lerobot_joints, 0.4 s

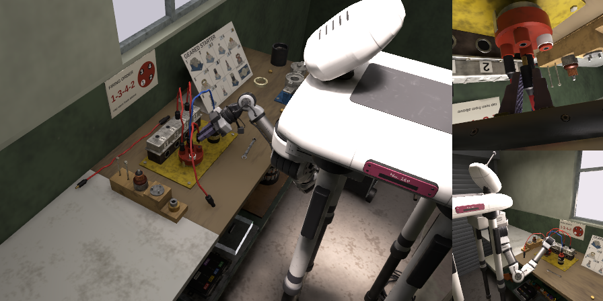R joints 101 35 -69 123 -100 89 142, 652 -154 138, 56 55 -62, -70 71 -1, 15. Torso joints 670. Base. Camera 30 824 1145, 34 -65 -68, -87 -49 4
{"j1.pos": 101.1, "j2.pos": 35.0, "j3.pos": -69.0, "j4.pos": 122.7, "j5.pos": -99.5, "j6.pos": 89.2, "j7.pos": 142.0, "grip.pos": 13, "t1.pos": 669.6, "forward.pos": 0.0, "left.pos": 0.0, "turn_left.pos": 0.0}

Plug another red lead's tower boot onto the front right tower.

{"j1.pos": 102.1, "j2.pos": 34.0, "j3.pos": -70.4, "j4.pos": 122.5, "j5.pos": -100.7, "j6.pos": 89.5, "j7.pos": 141.1, "grip.pos": 0, "t1.pos": 669.6, "forward.pos": 0.0, "left.pos": 0.0, "turn_left.pos": 0.0}
